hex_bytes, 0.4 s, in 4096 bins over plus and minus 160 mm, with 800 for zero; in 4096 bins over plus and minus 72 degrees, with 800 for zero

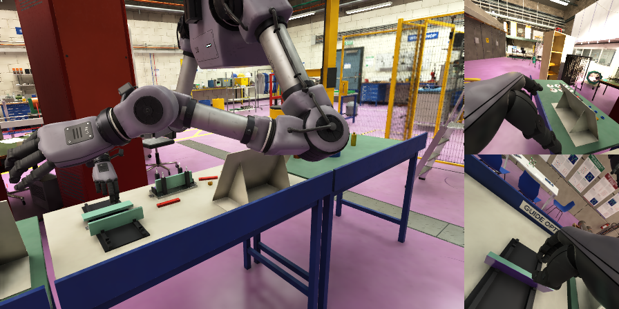R -469 429 954, -1 100 -4, 54 -3 -84, 24, tips 15 27 124, 22 66 126, 5 67 125, -11 40 66, -27 38 59. L -330 142 479, -61 66 43, 72 24 65, 96, tips 15 12 123, 26 -105 124, 5 -106 125, -16 -106 122, -40 -102 103. Base. Camera 569, -1 28 96, 100 4 0

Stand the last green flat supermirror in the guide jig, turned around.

7E682C85181581F799C04800800800800800800800800800800800800800800800800800800800800800000800800800800800800800800800800800800800800800800800800
